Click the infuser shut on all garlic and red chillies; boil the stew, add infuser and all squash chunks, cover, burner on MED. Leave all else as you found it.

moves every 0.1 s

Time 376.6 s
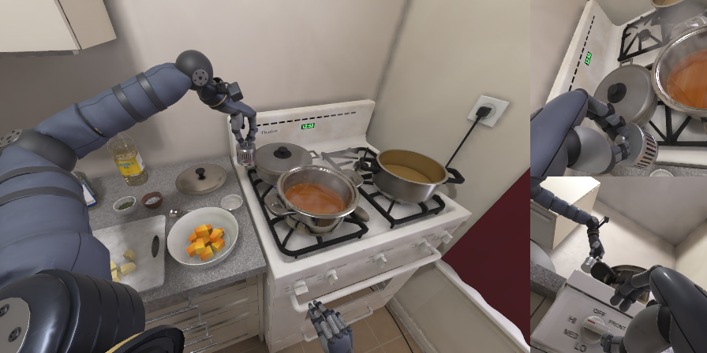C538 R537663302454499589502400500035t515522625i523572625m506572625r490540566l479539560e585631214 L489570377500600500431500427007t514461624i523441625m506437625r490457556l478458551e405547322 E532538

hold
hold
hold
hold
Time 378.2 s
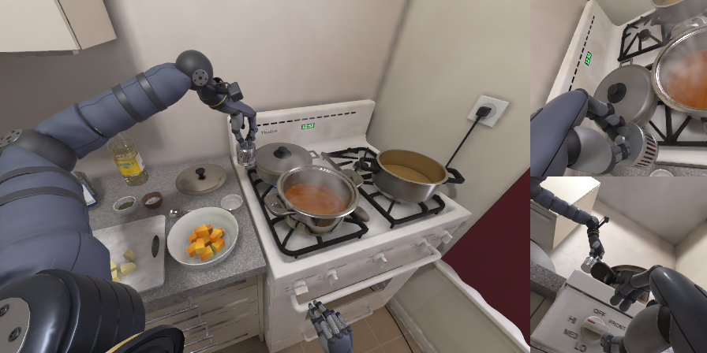C538 R537663302454499589502400500035t515522625i523572625m506572625r490540566l479539560e585631214 L489570377500600500431500427007t515461624i523441625m506438625r490457556l478458551e405547322 E532538

hold
hold
hold
hold
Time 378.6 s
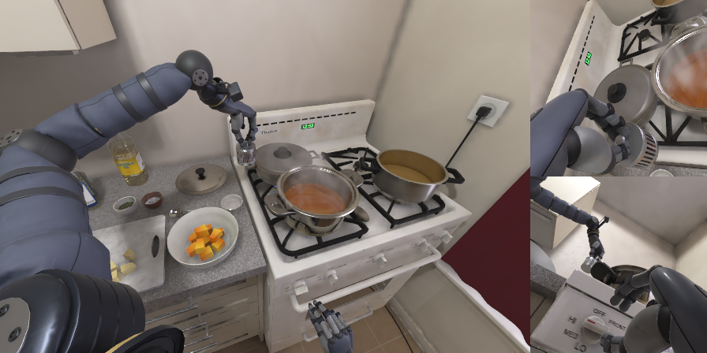C538 R537663302454499589502400500035t515522625i523572625m506572625r490540566l479539560e585631214 L489570377500600500431500427007t515461624i523441625m506438625r490457556l478458551e405547322 E532538

hold
hold
hold
hold
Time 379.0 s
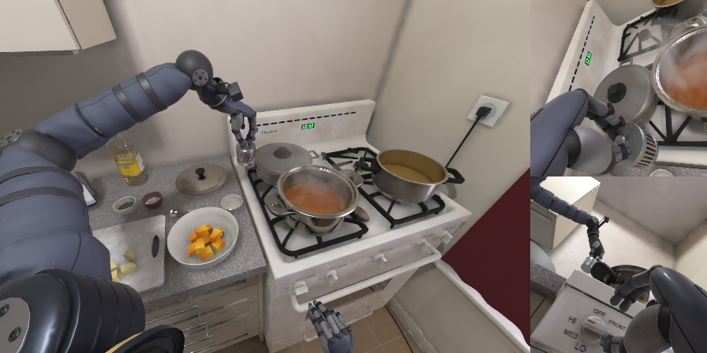C538 R537663302454499589502400500035t515522625i523572625m506572625r490540566l479539560e585631214 L489570377500600500431500427007t515461624i523441625m506438625r490457556l478458551e405547322 E532538

hold
hold
hold
Lt502481492
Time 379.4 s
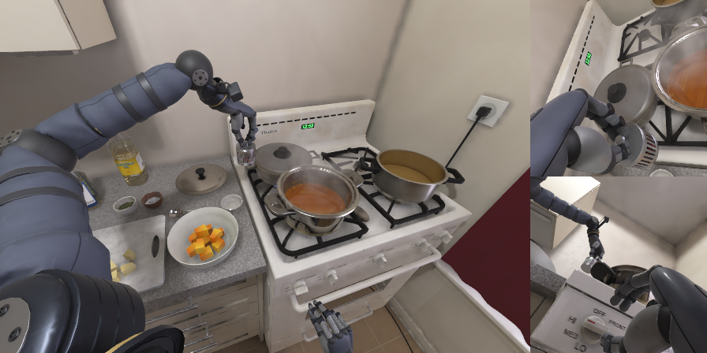C538 R537663302454499589502400500035t515522625i523572625m506572625r490540566l479539560e585631214 L489570377500600500431500427007t514461624i523441625m506438625r490457556l478458551e405547322 E532538

hold
hold
hold
hold
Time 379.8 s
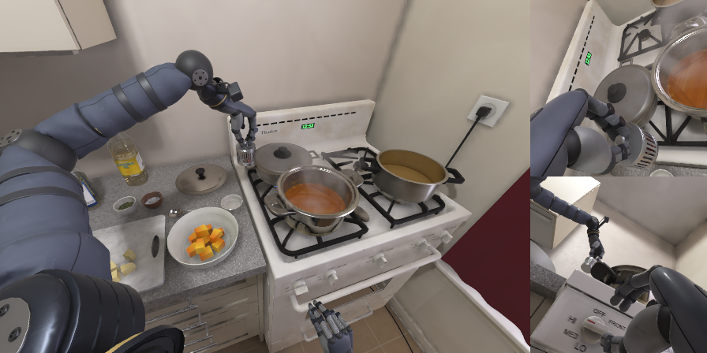C538 R537663302454499589502400500035t515522625i523572625m506572625r490540566l479539560e585631214 L489570377500600500431500427007t514461624i523441625m506438625r490457556l478458551e405547322 E532538

hold
hold
hold
hold
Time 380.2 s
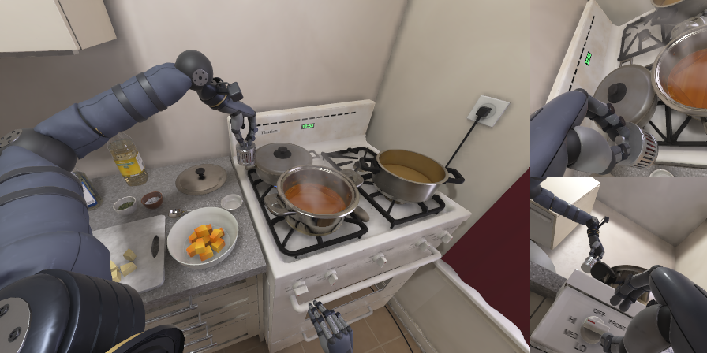C538 R537663302454499589502400500035t515522625i523572625m506572625r490540566l479539560e585631214 L489570377500600500431500427007t514461624i523441625m506438625r490457556l478458551e405547322 E532538

hold
hold
hold
hold
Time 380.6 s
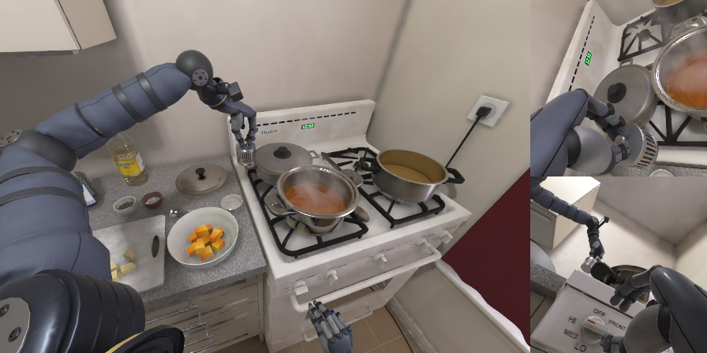C538 R537663302454499589502400500035t515522625i523572625m506572625r490540566l479539560e585631214 L489570377500600500431500427007t514461624i523441625m506438625r490457556l478458551e405547322 E532538

hold
hold
hold
hold
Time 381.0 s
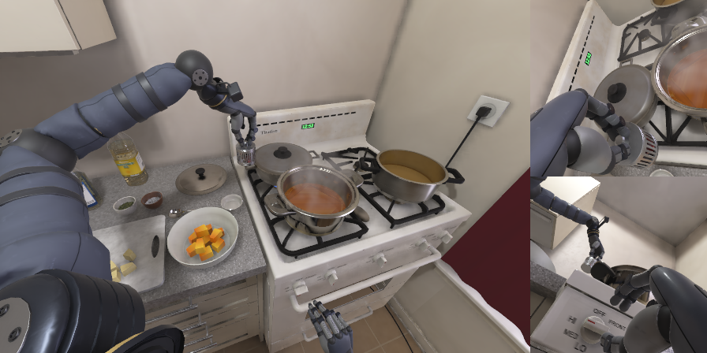C538 R537663302454499589502400500035t515522625i523572625m506572625r490540566l479539560e585631214 L489570377500600500431500427007t514461624i523441625m506438625r490457556l478458551e405547322 E532538

hold
hold
hold
hold
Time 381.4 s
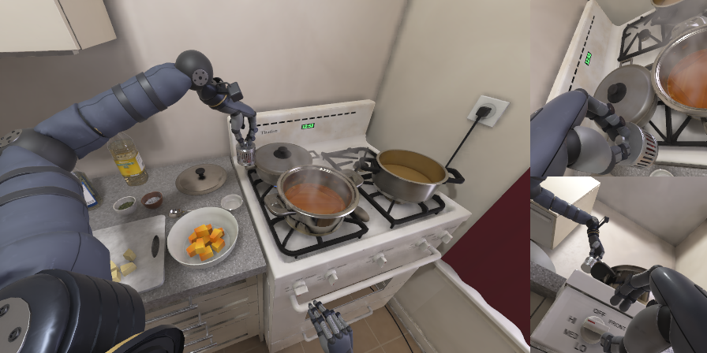C538 R537663302454499589502400500035t515522625i523572625m506572625r490540566l479539560e585631214 L489570377500600500431500427007t514461624i523441625m506438625r490457556l478458551e405547322 E532538

hold
hold
hold
hold
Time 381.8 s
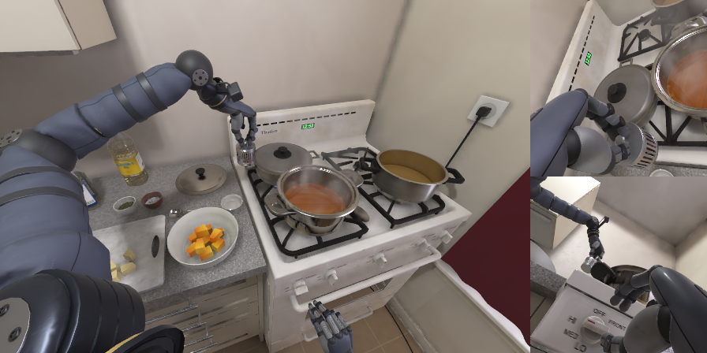C538 R537663302454499589502400500035t515522625i523572625m506572625r490540566l479539560e585631214 L489570377500600500431500427007t514461624i523441625m506438625r490457556l478458551e405547322 E532538

hold
hold
hold
hold
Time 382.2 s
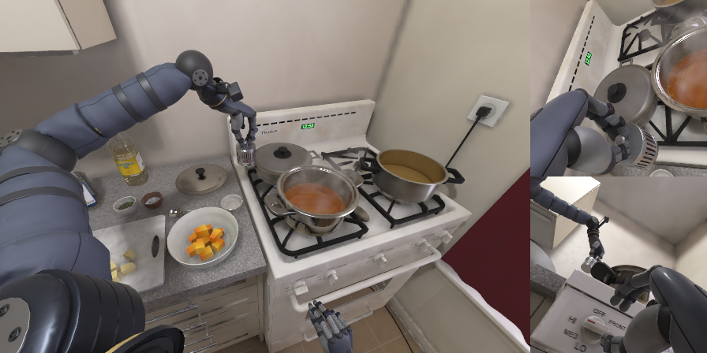C538 R537663302454499589502400500035t515522625i523572625m506572625r490540566l479539560e585631214 L489570377500600500431500427007t514461624i523441625m506438625r490457556l478458551e405547322 E532538

hold
hold
hold
hold
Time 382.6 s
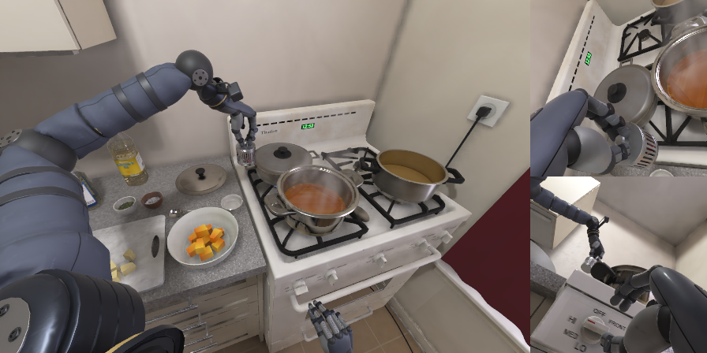C538 R537663302454499589502400500035t515522625i523572625m506572625r490540566l479539560e585631214 L489570377500600500431500427007t514461624i523441625m506438625r490457556l478458551e405547322 E532538

hold
hold
hold
hold
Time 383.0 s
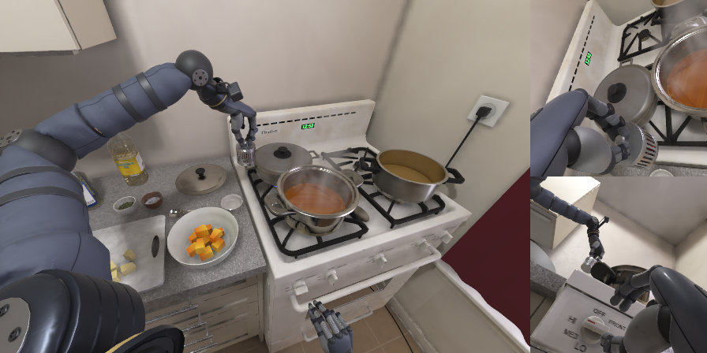C538 R537663302454499589502400500035t515522625i523572625m506572625r490540566l479539560e585631214 L489570377500600500431500427007t514461624i523441625m506438625r490457556l478458551e405547322 E532538

hold
hold
hold
hold
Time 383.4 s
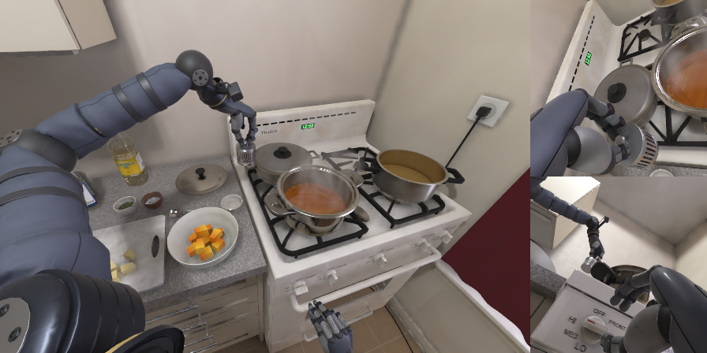C538 R537663302454499589502400500035t515522625i523572625m506572625r490540566l479539560e585631214 L489570377500600500431500427007t514461624i523441625m506438625r490457556l478458551e405547322 E532538

hold
hold
hold
hold
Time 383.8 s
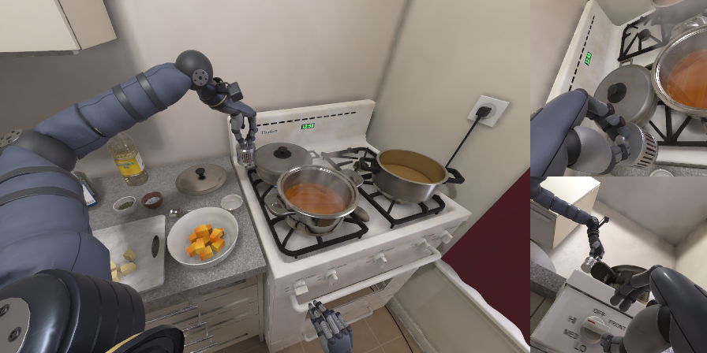C538 R537663302454499589502400500035t515522625i523572625m506572625r490540566l479539560e585631214 L489570377500600500431500427007t514461624i523441625m506438625r490457556l478458551e405547322 E532538

hold
hold
hold
hold
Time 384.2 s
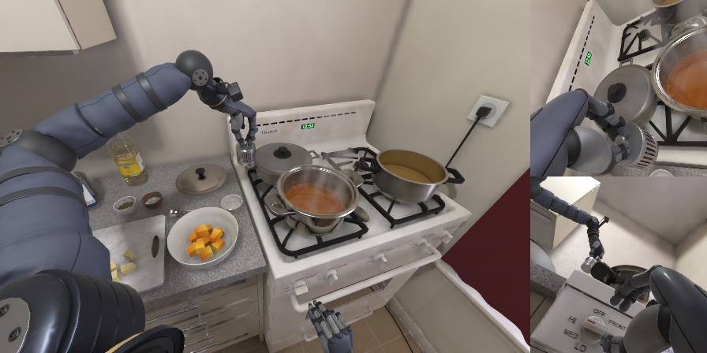C538 R537663302454499589502400500035t515522625i523572625m506572625r490540566l479539560e585631214 L489570377500600500431500427007t514461624i523441625m506438625r490457556l478458551e405547322 E532538

hold
hold
hold
hold
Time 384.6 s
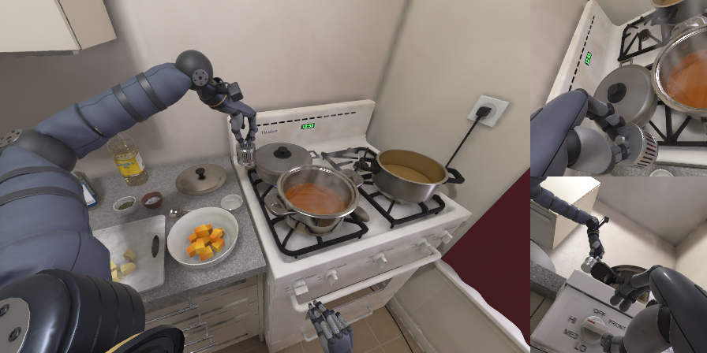C538 R537663302454499589502400500035t515522625i523572625m506572625r490540566l479539560e585631214 L489570377500600500431500427007t514461624i523441625m506438625r490457556l478458551e405547322 E532538

hold
hold
hold
hold
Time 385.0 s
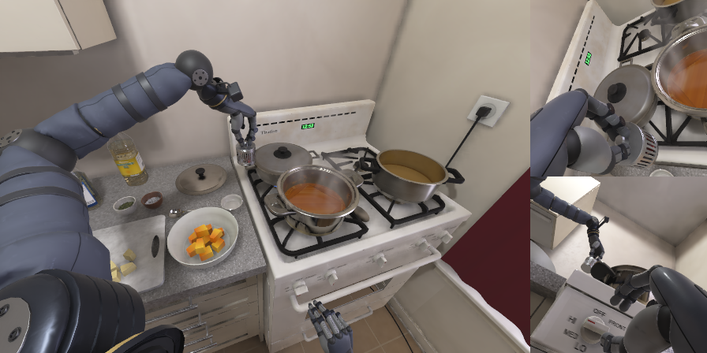C538 R537663302454499589502400500035t515522625i523572625m506572625r490540566l479539560e585631214 L489570377500600500431500427007t514461624i523441625m506438625r490457556l478458551e405547322 E532538

hold
hold
hold
Li499509497
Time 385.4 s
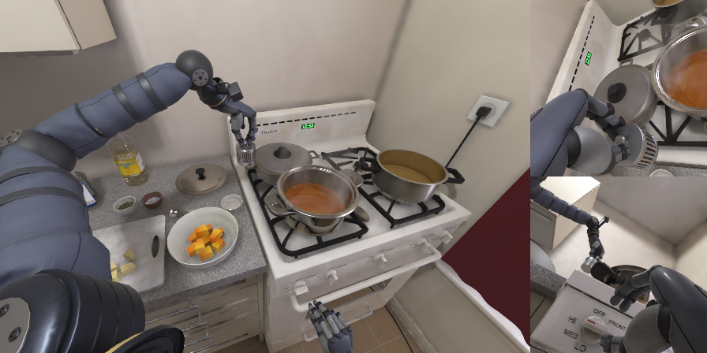C538 R537663302454499589502400500035t515522625i523572625m506572625r490540566l479539560e585631214 L489570377500600500431500427007t514461624i523441625m506438625r490457556l478458551e405547322 E532538

hold
hold
hold
hold
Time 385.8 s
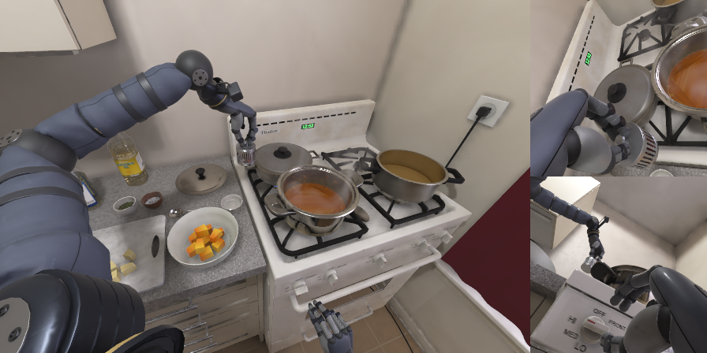C538 R537663302454499589502400500035t515522625i523572625m506572625r490540566l479539560e585631214 L489570377500600500431500427006t514461624i524441625m506437625r490457556l478458551e405547322 E532538

hold
hold
hold
hold
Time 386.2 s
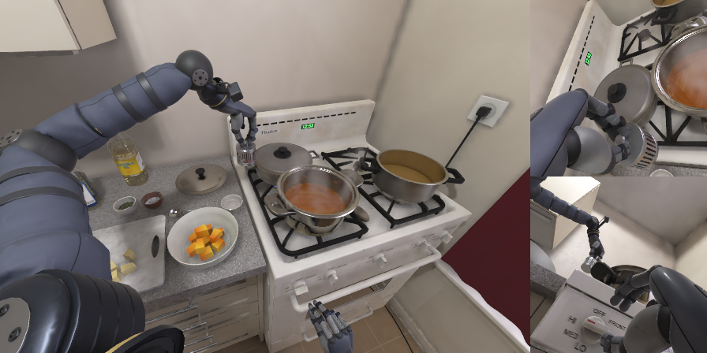C538 R537663302454499589502400500035t515522625i523572625m506572625r490540566l479539560e585631214 L489570377500600500431500427006t514461624i524441625m506437625r490457556l478458551e405547322 E532538

hold
hold
hold
hold
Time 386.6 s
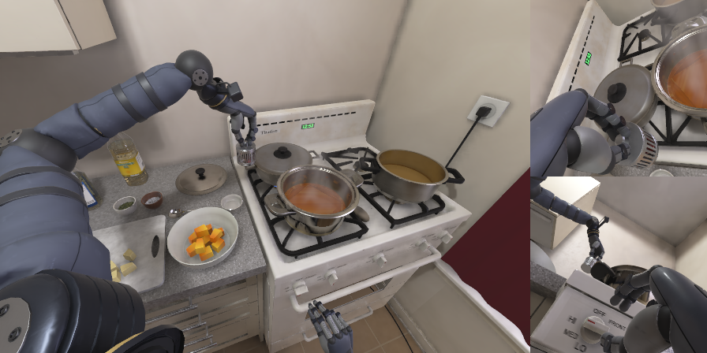C538 R537663302454499589502400500035t515522625i523572625m506572625r490540566l479539560e585631214 L489570377500600500431500427006t514461624i524441625m506437625r490457556l478458551e405547322 E532538

hold
hold
hold
hold
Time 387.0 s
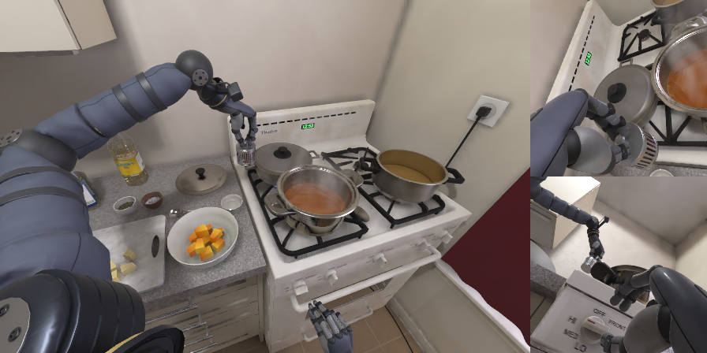C538 R537663302454499589502400500035t515522625i523572625m506572625r490540566l479539560e585631214 L489570377500600500431500427006t514461624i524441625m506437625r490457556l478458551e405547322 E532538

hold
hold
hold
hold
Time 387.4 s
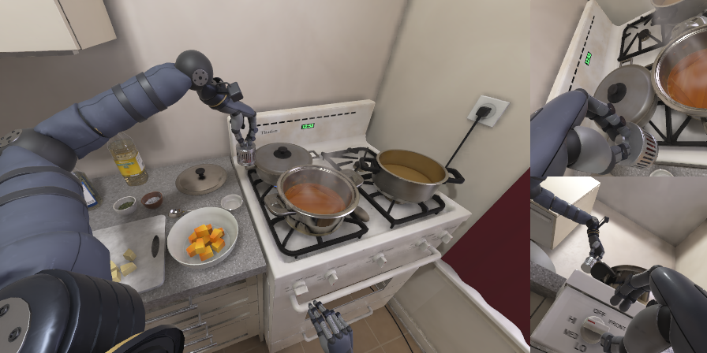C538 R537663302454499589502400500035t515522625i523572625m506572625r490540566l479539560e585631214 L489570377500600500431500427006t514461624i524441625m506437625r490457556l478458551e405547322 E532538

hold
hold
hold
hold
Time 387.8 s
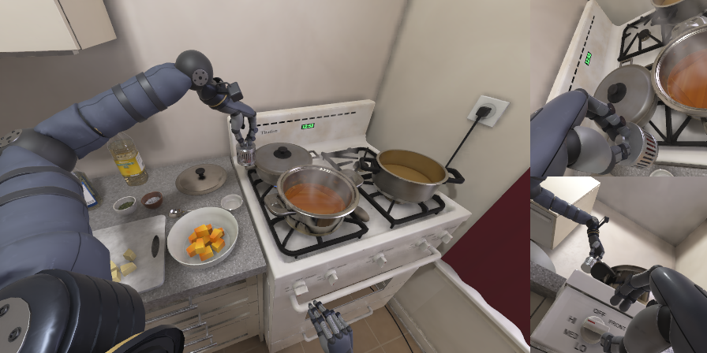C538 R537663302454499589502400500035t515522625i523572625m506572625r490540566l479539560e585631214 L489570377500600500431500427006t514461624i524441625m506437625r490457556l478458551e405547322 E532538

hold
hold
hold
hold
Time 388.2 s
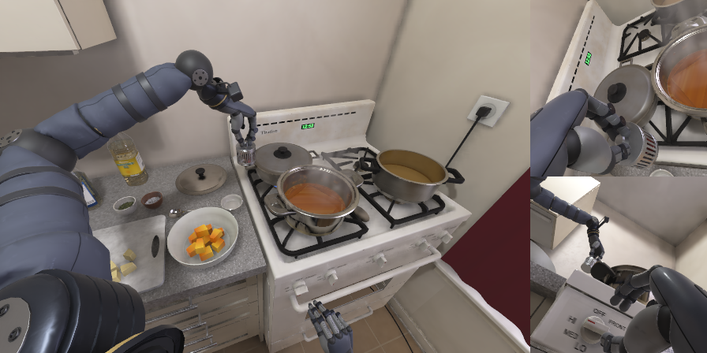C538 R537663302454499589502400500035t515522625i523572625m506572625r490540566l479539560e585631214 L489570377500600500431500427006t514461624i524441625m506437625r490457556l478458551e405547322 E532538

hold
hold
hold
hold
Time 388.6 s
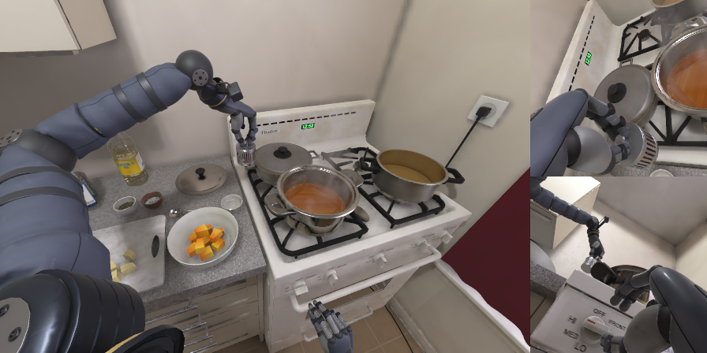C538 R537663302454499589502400500035t515522625i523572625m506572625r490540566l479539560e585631214 L489570377500600500431500427006t514461624i524441625m506437625r490457556l478458551e405547322 E532538

hold
hold
hold
hold
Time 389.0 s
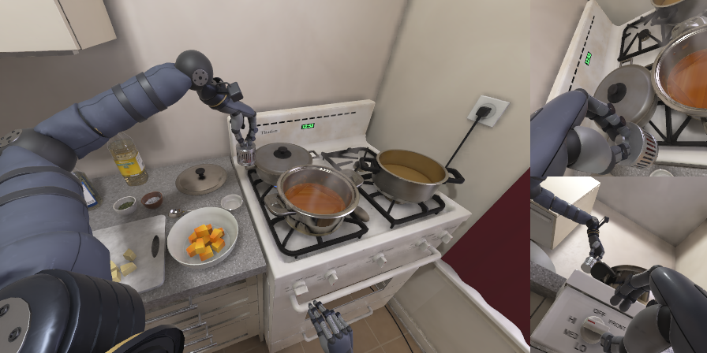C538 R537663302454499589502400500035t515522625i523572625m506572625r490540566l479539560e585631214 L489570377500600500431500427006t514461624i524441625m506437625r490457556l478458551e405547322 E532538

hold
hold
hold
hold
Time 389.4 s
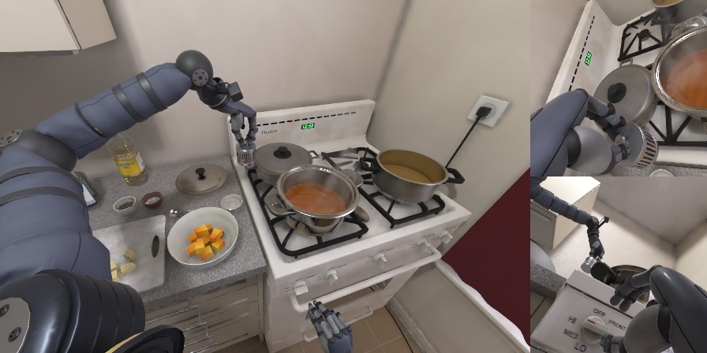C538 R537663302454499589502400500035t515522625i523572625m506572625r490540566l479539560e585631214 L489570377500600500431500427006t514461624i524441625m506437625r490457556l478458551e405547322 E532538

hold
hold
hold
hold
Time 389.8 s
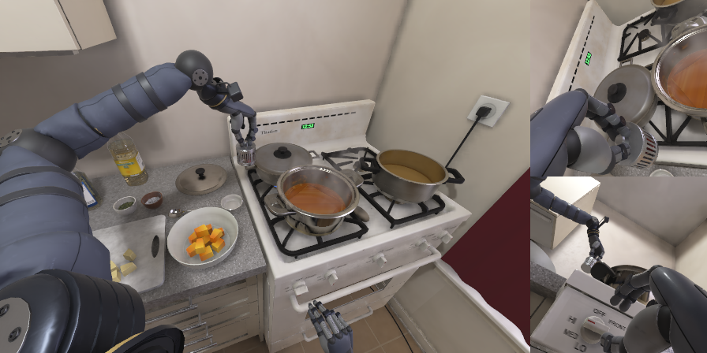C538 R537663302454499589502400500035t515522625i523572625m506572625r490540566l479539560e585631214 L489570377500600500431500427006t514461624i524441625m506437625r490457556l478458551e405547322 E532538

hold
hold
hold
hold
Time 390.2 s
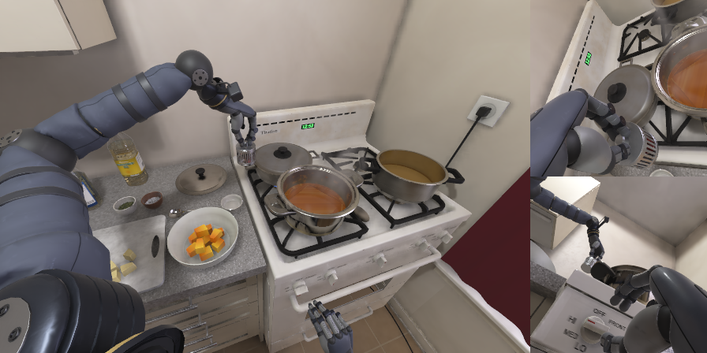C538 R537663302454499589502400500035t515522625i523572625m506572625r490540566l479539560e585631214 L489570377500600500431500427006t514461624i524441625m506437625r490457556l478458551e405547322 E532538

hold
hold
hold
hold
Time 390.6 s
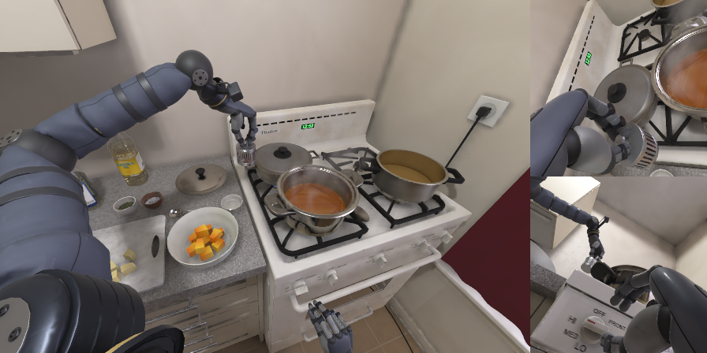C538 R537663302454499589502400500035t515522625i523572625m506572625r490540566l479539560e585631214 L489570377500600500431500427006t514461624i524441625m506437625r490457556l478458551e405547322 E532538

hold
Lt504480492
hold
hold
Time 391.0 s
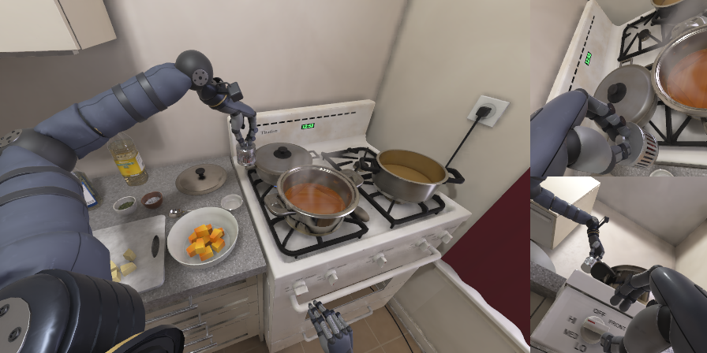C538 R537663302454499589502400500035t515522625i523572625m506572625r490540566l479539560e585631214 L489570377500600500431500427006t515460624i524441625m506438625r490457556l478458551e405547322 E532538

hold
hold
hold
hold
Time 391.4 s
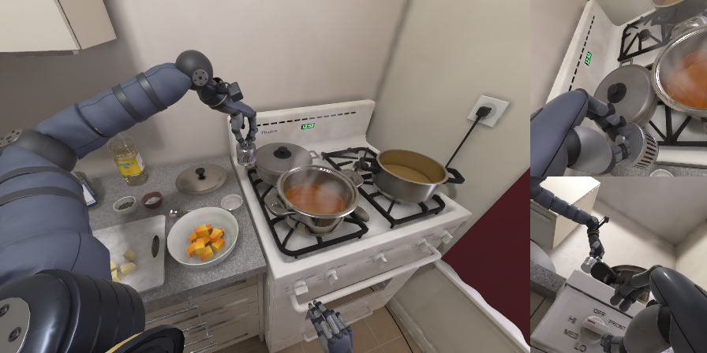C538 R537663302454499589502400500035t515522625i523572625m506572625r490540566l479539560e585631214 L489570377500600500431500427006t515460624i524441625m506438625r490457556l478458551e405547322 E532538

hold
hold
hold
hold
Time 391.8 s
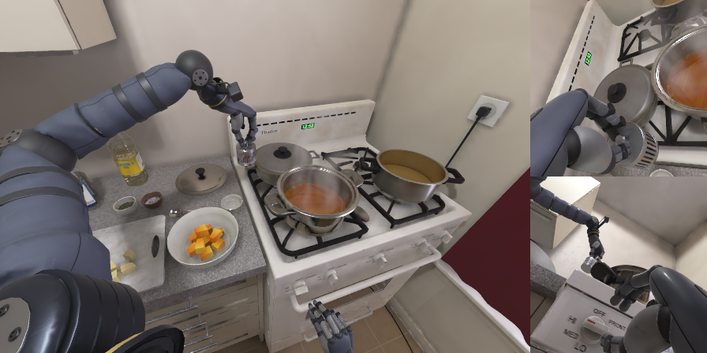C538 R537663302454499589502400500035t515522625i523572625m506572625r490540566l479539560e585631214 L489570377500600500431500427006t515460624i524441625m506438625r490457556l478458551e405547322 E532538

hold
hold
hold
Lt502481492i498510496
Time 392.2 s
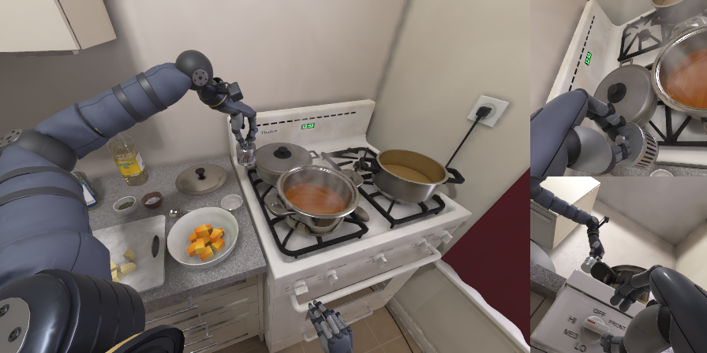C538 R537663302454499589502400500035t515522625i523572625m506572625r490540566l479539560e585631214 L489570377500600500431500427006t515460624i524441625m506438625r490457556l478458551e405547322 E532538

hold
hold
hold
hold
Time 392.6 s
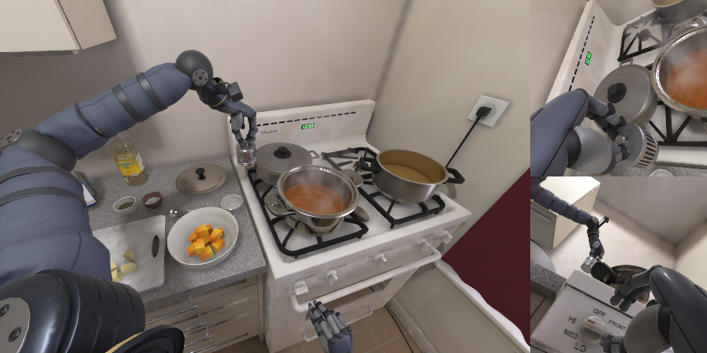C538 R537663302454499589502400500035t515522625i523572625m506572625r490540566l479539560e585631214 L489570377500600500431500427006t514461624i524441625m506438625r490457556l478458551e405547322 E532538

hold
hold
hold
hold
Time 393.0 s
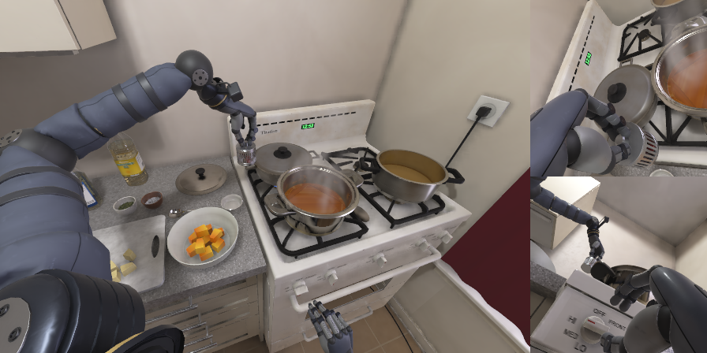C538 R537663302454499589502400500035t515522625i523572625m506572625r490540566l479539560e585631214 L489570377500600500431500427006t514461624i524441625m506438625r490457556l478458551e405547322 E532538

hold
hold
hold
hold
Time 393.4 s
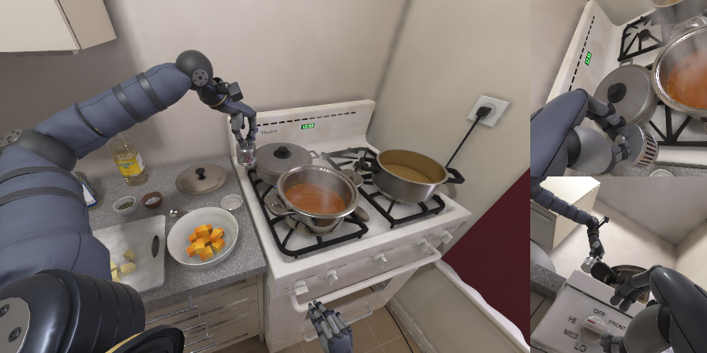C538 R537663302454499589502400500035t515522625i523572625m506572625r490540566l479539560e585631214 L489570377500600500431500427006t514461624i524441625m506438625r490457556l478458551e405547322 E532538

hold
hold
hold
hold
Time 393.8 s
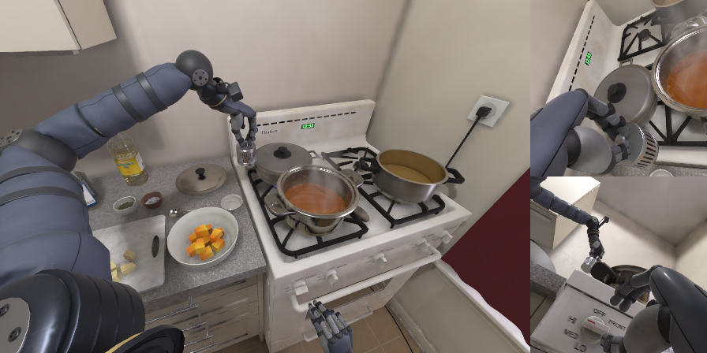C538 R537663302454499589502400500035t515522625i523572625m506572625r490540566l479539560e585631214 L489570377500600500431500427006t514461624i524441625m506438625r490457556l478458551e405547322 E532538

hold
hold
hold
hold
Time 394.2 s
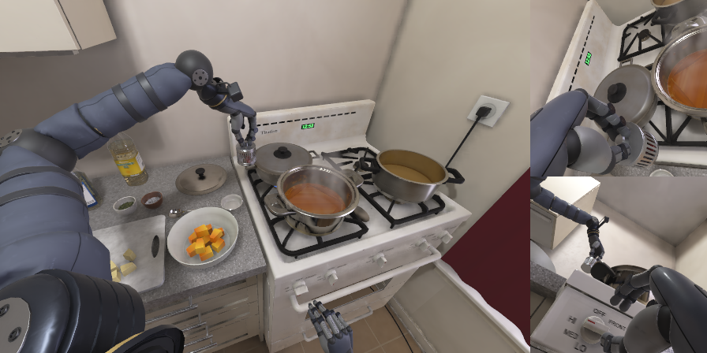C538 R537663302454499589502400500035t515522625i523572625m506572625r490540566l479539560e585631214 L489570377500600500431500427006t514461624i524441625m506438625r490457556l478458551e405547322 E532538

hold
hold
hold
hold
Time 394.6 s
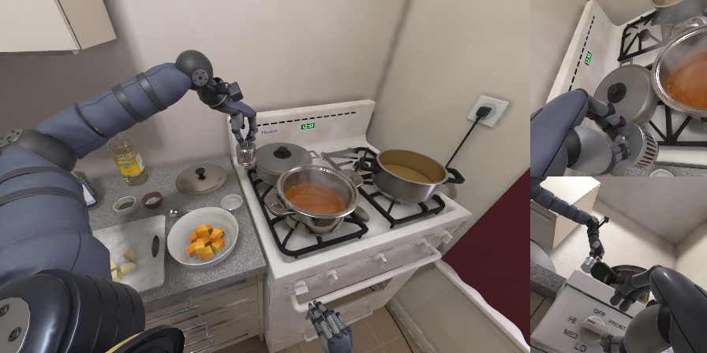C538 R537663302454499589502400500035t515522625i523572625m506572625r490540566l479539560e585631214 L489570377500600500431500427006t514461624i524441625m506438625r490457556l478458551e405547322 E532538

hold
hold
hold
hold
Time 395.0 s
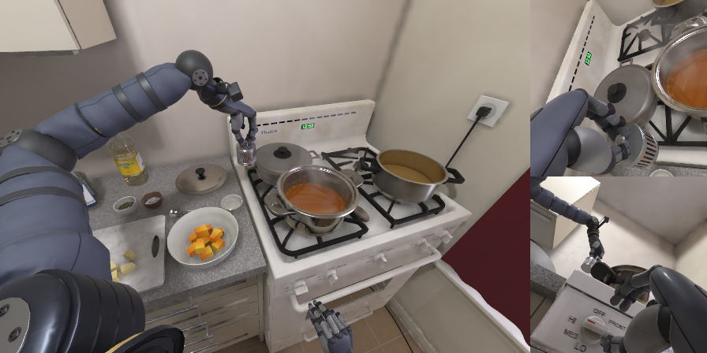C538 R537663302454499589502400500035t515522625i523572625m506572625r490540566l479539560e585631214 L489570377500600500431500427006t514461624i524441625m506438625r490457556l478458551e405547322 E532538

hold
hold
hold
hold
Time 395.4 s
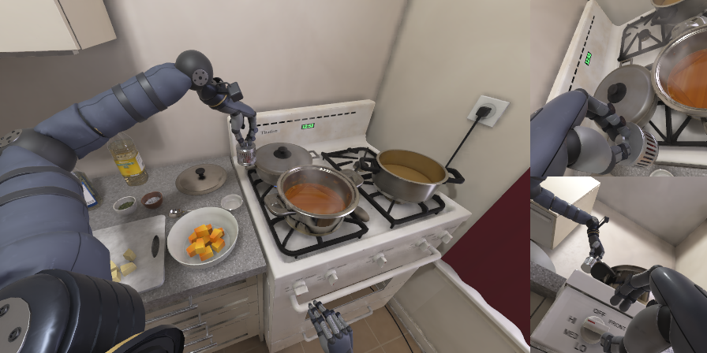C538 R537663302454499589502400500035t515522625i523572625m506572625r490540566l479539560e585631214 L489570377500600500431500427006t514461624i524441625m506438625r490457556l478458551e405547322 E532538

hold
hold
hold
hold
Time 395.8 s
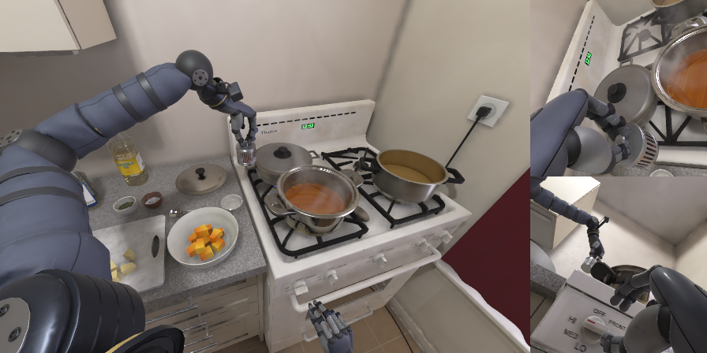C538 R537663302454499589502400500035t515522625i523572625m506572625r490540566l479539560e585631214 L489570377500600500431500427006t514461624i524441625m506438625r490457556l478458551e405547322 E532538

hold
hold
hold
hold
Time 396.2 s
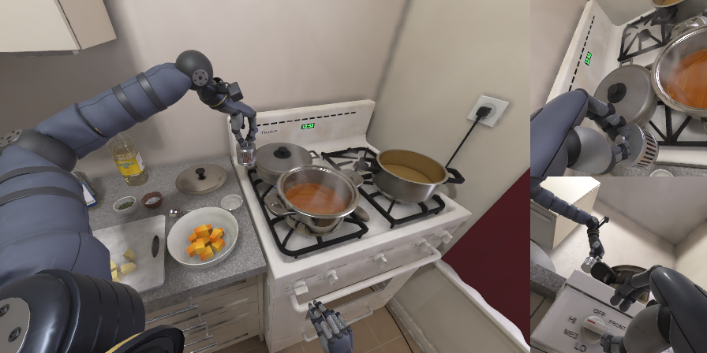C538 R537663302454499589502400500035t515522625i523572625m506572625r490540566l479539560e585631214 L489570377500600500431500427006t514461624i524441625m506438625r490457556l478458551e405547322 E532538

hold
hold
hold
hold
